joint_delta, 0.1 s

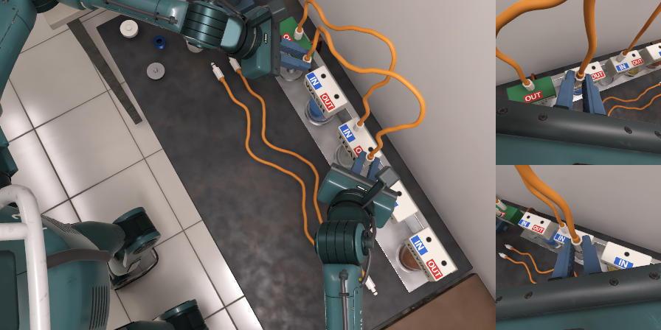R joints 76 38 -78 100 53 -50 35, 598 -64 250, 64 44 -62, 56 -83 0, 13. L joints 73 50 -74 103 57 -49 28, 600 151 248, 68 -38 -63, -51 -86 -3, 13. Torso joints 420. Base. Camera 320 -148 1140, 11 20 -97, 87 -50 0

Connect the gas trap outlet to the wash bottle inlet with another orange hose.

R492439504450423469576487 L495436505464402460604487 B500500500
